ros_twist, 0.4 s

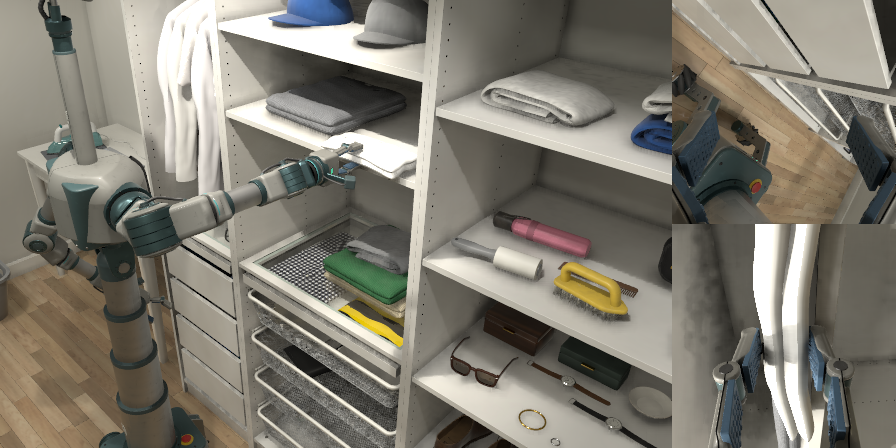R 472 -494 1528, 99 15 -4, -4 0 -100, 37. L 211 297 680, 63 -27 -73, 56 -50 66, 96. Base. Camera -422 -1555 2133, 54 68 -50, 79 -62 0

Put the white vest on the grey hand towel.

right_twist: {linear: {x: -0.148, y: -0.100, z: 0.022}, angular: {x: 0.03, y: -0.06, z: 0.55}}
right_gripper: {position: 0.000}
left_twist: {linear: {x: -0.001, y: 0.001, z: 0.000}, angular: {x: 0.00, y: 0.00, z: 0.00}}
left_gripper: {position: 0.096}
cmd_vel: {linear: {x: 0.000, y: 0.000}, angular: {z: 0.000}}
